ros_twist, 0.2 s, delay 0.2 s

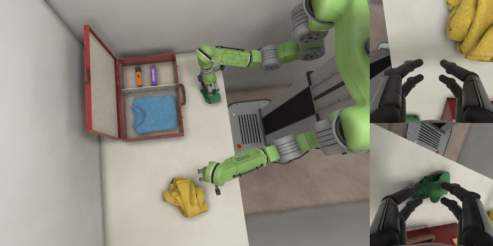R 392 -145 51, -13 37 -92, -32 86 39, 39, tips 18 -28 147, 18 27 147, -18 28 147, -18 -28 147. L 454 282 111, 0 0 -100, 100 9 0, 33, tips 18 25 147, 18 -25 147, -18 -25 147, -18 25 147. Base. Camera 565 253 1257, -2 -19 -98, -99 11 -1

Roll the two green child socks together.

right_twist: {linear: {x: -0.004, y: 0.029, z: 0.044}, angular: {x: -0.53, y: -0.21, z: 0.00}}
right_gripper: {position: 0.045}
right_thumb: {thumb_x: 0.000, thumb_y: 0.000, thumb_z: 0.000}
right_index: {index_x: 0.000, index_y: 0.000, index_z: 0.000}
right_middle: {middle_x: 0.000, middle_y: 0.006, middle_z: 0.000}
right_ring: {ring_x: 0.000, ring_y: -0.006, ring_z: 0.000}
left_twist: {linear: {x: 0.000, y: 0.000, z: 0.000}, angular: {x: 0.00, y: 0.00, z: 0.00}}
left_gripper: {position: 0.034}
left_thumb: {thumb_x: 0.000, thumb_y: 0.000, thumb_z: 0.000}
left_index: {index_x: 0.000, index_y: 0.000, index_z: 0.000}
left_middle: {middle_x: 0.000, middle_y: 0.000, middle_z: 0.000}
left_ring: {ring_x: 0.000, ring_y: 0.000, ring_z: 0.000}
cmd_vel: {linear: {x: 0.000, y: 0.000}, angular: {z: 0.00}}
